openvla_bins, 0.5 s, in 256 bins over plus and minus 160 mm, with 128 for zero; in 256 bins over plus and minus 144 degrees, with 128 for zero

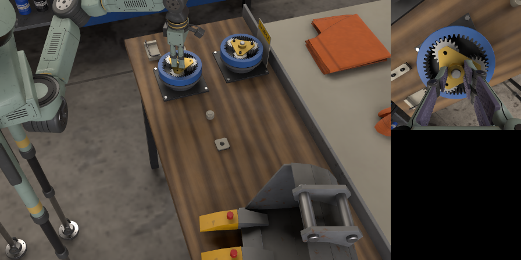R -54 -243 1557, 1 63 78, -23 76 -61, 29. Base. Camera 1181, 0 -62 -79

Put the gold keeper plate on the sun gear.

128 128 129 128 128 128 85 128 128 128
